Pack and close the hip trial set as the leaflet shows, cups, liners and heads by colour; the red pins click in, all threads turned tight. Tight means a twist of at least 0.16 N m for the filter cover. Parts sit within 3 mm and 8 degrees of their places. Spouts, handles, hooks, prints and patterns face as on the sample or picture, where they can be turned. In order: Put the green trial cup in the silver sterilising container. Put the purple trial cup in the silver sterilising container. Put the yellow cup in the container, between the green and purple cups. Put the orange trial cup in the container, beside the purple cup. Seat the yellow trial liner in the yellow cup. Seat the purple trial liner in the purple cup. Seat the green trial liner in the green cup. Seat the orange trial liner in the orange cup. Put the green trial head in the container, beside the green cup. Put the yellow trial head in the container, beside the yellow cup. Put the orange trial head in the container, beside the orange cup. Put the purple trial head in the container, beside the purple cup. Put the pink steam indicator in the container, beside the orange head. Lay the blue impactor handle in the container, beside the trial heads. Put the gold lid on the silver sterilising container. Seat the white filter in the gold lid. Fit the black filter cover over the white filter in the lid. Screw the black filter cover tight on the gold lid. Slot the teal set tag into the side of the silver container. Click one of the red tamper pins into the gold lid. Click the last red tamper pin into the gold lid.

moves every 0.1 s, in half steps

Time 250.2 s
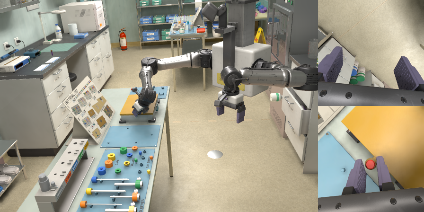C524 R448698668451577542565500576023e472646729 L564653544500600500437500578094e644618553

R473464522e497472523
R490476510e499476507
R500488500e500484503
hold
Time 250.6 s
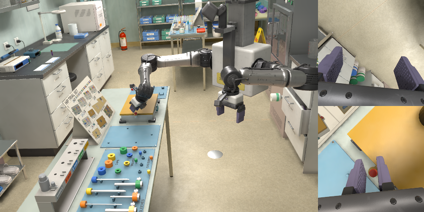C524 R446693670451577541565500576023e472641732 L564653544500600500437500578094e644618553

hold
R500502500500500500478
hold
hold
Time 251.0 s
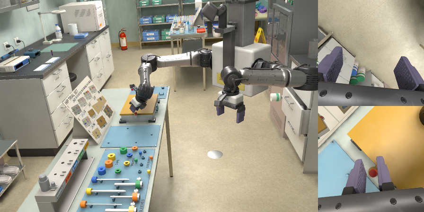C524 R446694670451577541565500576023e472641731 L564653544500600500437500578094e644618553

hold
hold
hold
hold
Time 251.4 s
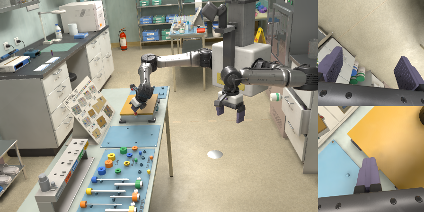C524 R446694670451577541565500576000e472641731 L564653544500600500437500578094e644618553

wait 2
R500504500
R500508500
R500514500
R500518500
